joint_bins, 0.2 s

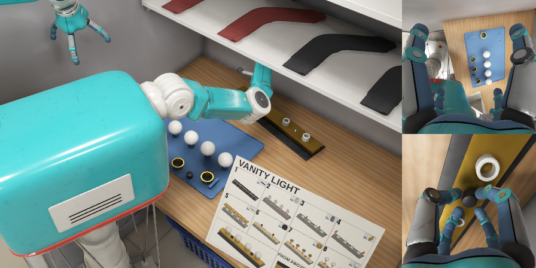R joints -7 57 31 63 50 -92 60, 219 -761 57, -1 -1 -100, -20 -98 1, 30, tips 0 -22 123, 21 0 123, 0 21 123, -22 0 123. L joints 154 22 -92 88 136 -67 -122, 272 -140 510, 32 -19 -93, 78 -50 37, 126, tips 0 73 123, 73 0 123, 0 -73 123, -73 0 123. Torso joints 558. Base. Camera -698 70 1157, 58 -36 -73, -51 -86 2

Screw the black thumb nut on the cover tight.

125 135 117 126 141 134 50 60 128 128 128 128 128 128 128 128 128 128 128 128 128 128 128 128 128 128 128 255 128 128 128 128 128 128 128 128 128 128 128 128 128 128 128 128
